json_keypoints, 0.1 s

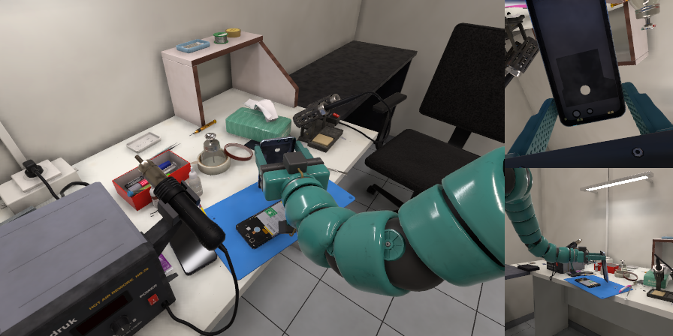R 524 367 142, 99 11 -6, -11 99 1, 74. Camera 75 454 472, 77 -6 -64, -9 -100 -2
{"arm": {"points": [404.8, 353.8, 149.2, 529.0, 319.9, 141.4, 518.8, 413.8, 142.8]}}

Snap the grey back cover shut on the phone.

{"arm": {"points": [402.3, 341.0, 133.2, 528.8, 319.6, 140.1, 510.5, 410.1, 140.4]}}
